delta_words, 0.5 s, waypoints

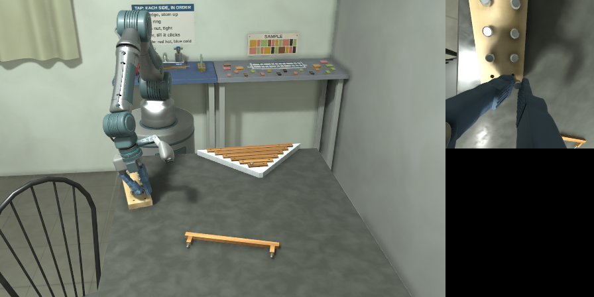R -253 776 1182, 25 97 1, 97 -25 6, 11. Base. Camera 1584, 0 46 89, 100 0 0

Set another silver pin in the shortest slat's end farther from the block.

R right 137 up 31 away 76 tipleft 1 close 11 B500500500
